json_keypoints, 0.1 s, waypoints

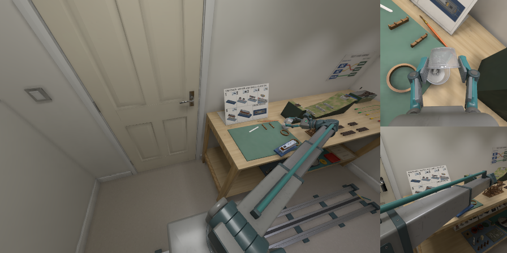R 566 -799 77, 81 32 -49, 54 -75 40, 54. Base. Camera 34 149 756, 69 -18 -70, -25 -97 0
{"arm": {"points": [469.0, -837.1, 136.7, 546.3, -771.4, 62.7, 585.8, -826.4, 92.0]}, "base": [0.0, 0.0, 0.000]}

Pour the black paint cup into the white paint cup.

{"arm": {"points": [512.3, -794.0, 175.6, 553.4, -765.4, 60.9, 602.8, -807.4, 90.2]}, "base": [-0.1, -0.3, 0.000]}
